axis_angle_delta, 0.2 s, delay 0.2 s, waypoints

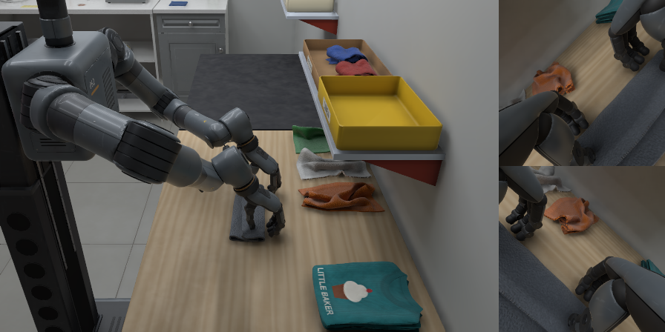R 525 -105 26, -13 -1 -99, 99 9 -13, 30, tips 17 24 123, 26 70 124, 6 70 125, -15 70 121. L 529 64 25, -13 3 -99, -97 22 13, 30, tips 16 -24 124, 26 -70 125, 6 -70 125, -15 -70 121. Base. Camera 477 -1061 782, 1 86 -51, 100 -1 0

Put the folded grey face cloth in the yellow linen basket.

right position: 0.0 -0.1 -0.6; gripper: 3.0; thumb: 0.0 -0.1 0.0; index: 0.0 0.0 0.0; middle: 0.0 -0.1 0.0; ring: 0.0 0.0 0.0
left position: 0.0 -0.1 -0.5; rotation: -0.06 -1.00 -0.06 0.1; gripper: 3.0; thumb: 0.0 0.0 0.0; index: 0.0 -0.1 0.0; middle: 0.0 0.0 0.0; ring: 0.0 0.0 0.0
base: 0.0 0.0 0.0
